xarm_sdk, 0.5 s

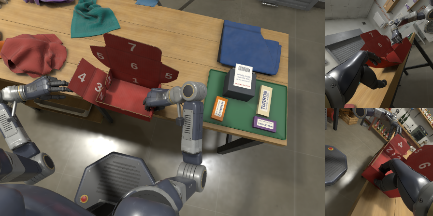R 424 -139 828, -1 11 -99, -10 99 11, 3, tips 18 39 123, 24 58 124, 6 56 123, -10 43 55, -22 42 51. L 394 224 854, 36 -59 -72, -37 62 -69, 58, tips 15 -10 124, 24 -83 126, 6 -83 125, -10 -40 66, -21 -39 59. Base. Camera 165 -201 1610, 33 3 -95, 23 -97 5
right.set_servo_cartesian([423.6, -139.1, 828.3, 173.9, 0.3, -174.4])
right.set_gripper_position(26)
right.move_thumb(18.1, 39.0, 123.0)
right.move_index(23.9, 57.9, 124.4)
right.move_middle(5.8, 55.8, 123.1)
right.move_ring(-9.9, 43.5, 54.7)
right.move_little(-22.1, 41.8, 50.7)
left.set_servo_cartesian([393.9, 224.4, 854.2, -136.4, 0.4, -148.6])
left.set_gripper_position(514)
left.move_thumb(14.7, -9.8, 124.4)
left.move_index(24.1, -82.9, 125.5)
left.move_middle(6.3, -82.8, 125.3)
left.move_ring(-9.6, -40.1, 65.7)
left.move_little(-21.4, -39.5, 59.2)
base.move(0.0, 0.0, 0.0)

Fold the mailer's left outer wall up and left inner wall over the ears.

right.set_servo_cartesian([422.1, -137.0, 815.3, 174.0, -0.5, -174.1])
right.set_gripper_position(0)
right.move_thumb(20.1, 72.0, 105.5)
right.move_index(20.7, 41.7, 117.3)
right.move_middle(5.1, 42.9, 116.2)
right.move_ring(-10.1, 43.1, 56.2)
right.move_little(-21.4, 41.0, 51.5)
left.set_servo_cartesian([410.4, 172.7, 893.5, -146.5, 0.1, -166.9])
left.set_gripper_position(497)
left.move_thumb(14.7, -10.8, 124.4)
left.move_index(23.0, -82.3, 125.5)
left.move_middle(6.3, -81.8, 125.3)
left.move_ring(-9.6, -40.1, 65.8)
left.move_little(-21.2, -39.5, 59.2)
